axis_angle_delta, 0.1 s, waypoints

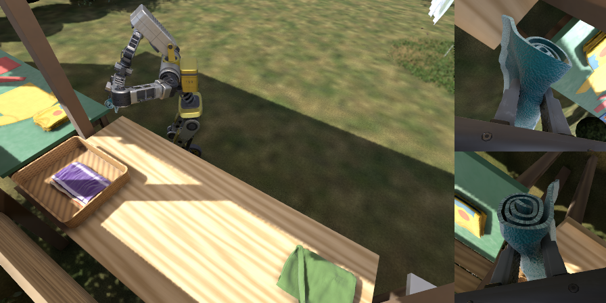R 433 -101 995, 48 30 -82, -87 2 -50, 25. L 437 90 995, 48 -29 -83, 86 -2 50, 25. Base. Camera -114 1410 1936, -12 -65 -75, -99 11 6

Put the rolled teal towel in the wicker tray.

right position: 0.0 0.0 0.0; rotation: -0.64 -0.76 0.03 0.5; gripper: 2.5
left position: 0.0 0.0 0.0; rotation: -0.15 -0.95 0.28 0.2; gripper: 2.5
base: 0.3 0.0 2.2
